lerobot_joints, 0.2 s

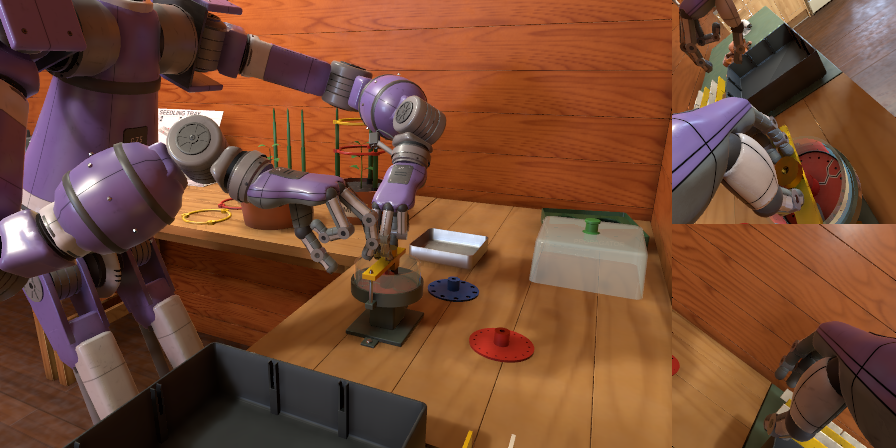R joints 35 30 -31 124 1 -63 37, 518 -107 212, 47 8 -88, 87 15 47, 39, tips 15 20 124, 24 74 125, 6 74 126, -10 40 66. L joints 85 45 -81 88 103 -57 -54, 482 114 144, 0 0 -100, -6 100 0, 37, tips 15 -21 124, 24 -73 125, 6 -73 125, -10 -40 66. Torso joints 488. Base. Camera 779 -630 434, -45 84 -30, 88 47 -1
{"right_j1.pos": 34.7, "right_j2.pos": 30.0, "right_j3.pos": -30.7, "right_j4.pos": 124.2, "right_j5.pos": 1.4, "right_j6.pos": -63.5, "right_j7.pos": 36.8, "right_grip.pos": 41, "right_thumb_x.pos": 14.6, "right_thumb_y.pos": 20.0, "right_thumb_z.pos": 124.4, "right_index_x.pos": 24.2, "right_index_y.pos": 74.0, "right_index_z.pos": 125.3, "right_middle_x.pos": 6.0, "right_middle_y.pos": 73.9, "right_middle_z.pos": 125.5, "right_ring_x.pos": -10.0, "right_ring_y.pos": 40.4, "right_ring_z.pos": 66.4, "left_j1.pos": 84.9, "left_j2.pos": 44.8, "left_j3.pos": -80.9, "left_j4.pos": 88.2, "left_j5.pos": 103.2, "left_j6.pos": -57.3, "left_j7.pos": -54.1, "left_grip.pos": 39, "left_thumb_x.pos": 14.9, "left_thumb_y.pos": -20.7, "left_thumb_z.pos": 124.2, "left_index_x.pos": 24.1, "left_index_y.pos": -72.7, "left_index_z.pos": 125.1, "left_middle_x.pos": 5.8, "left_middle_y.pos": -73.0, "left_middle_z.pos": 125.3, "left_ring_x.pos": -9.7, "left_ring_y.pos": -39.9, "left_ring_z.pos": 65.6, "t1.pos": 488.4, "forward.pos": 0.0, "left.pos": 0.0, "turn_left.pos": 0.0}

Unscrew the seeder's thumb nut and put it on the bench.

{"right_j1.pos": 34.6, "right_j2.pos": 30.1, "right_j3.pos": -30.7, "right_j4.pos": 124.1, "right_j5.pos": 1.4, "right_j6.pos": -63.3, "right_j7.pos": 36.8, "right_grip.pos": 41, "right_thumb_x.pos": 14.7, "right_thumb_y.pos": 19.7, "right_thumb_z.pos": 124.4, "right_index_x.pos": 24.2, "right_index_y.pos": 74.2, "right_index_z.pos": 125.4, "right_middle_x.pos": 6.0, "right_middle_y.pos": 74.1, "right_middle_z.pos": 125.6, "right_ring_x.pos": -10.0, "right_ring_y.pos": 40.4, "right_ring_z.pos": 66.5, "left_j1.pos": 87.2, "left_j2.pos": 35.9, "left_j3.pos": -80.9, "left_j4.pos": 73.6, "left_j5.pos": 111.7, "left_j6.pos": -75.2, "left_j7.pos": -83.3, "left_grip.pos": 39, "left_thumb_x.pos": 14.7, "left_thumb_y.pos": -20.9, "left_thumb_z.pos": 124.2, "left_index_x.pos": 24.0, "left_index_y.pos": -72.8, "left_index_z.pos": 125.0, "left_middle_x.pos": 5.7, "left_middle_y.pos": -73.0, "left_middle_z.pos": 125.3, "left_ring_x.pos": -9.7, "left_ring_y.pos": -39.9, "left_ring_z.pos": 66.3, "t1.pos": 489.1, "forward.pos": -0.1, "left.pos": -0.2, "turn_left.pos": 0.0}
